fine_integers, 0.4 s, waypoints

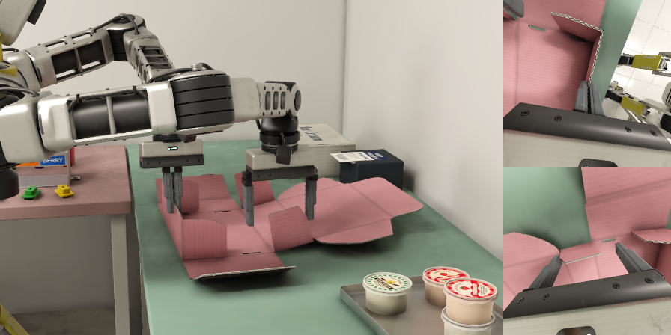R 513 -140 72, 2 0 -100, -100 6 -2, 100. L 347 -34 73, -2 -21 -98, -100 7 0, 2. Base. Camera 31 -1383 519, 31 91 -26, 95 -33 0
51325,-13957,7169,-21507,22742,-169,9989,34695,-3392,7306,20260,-21789,2201,244,0,0,0

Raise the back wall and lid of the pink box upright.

46458,-13591,9455,-21619,22847,-48,8175,34819,-3356,6803,20496,-21659,2161,0,-11,-1,-1
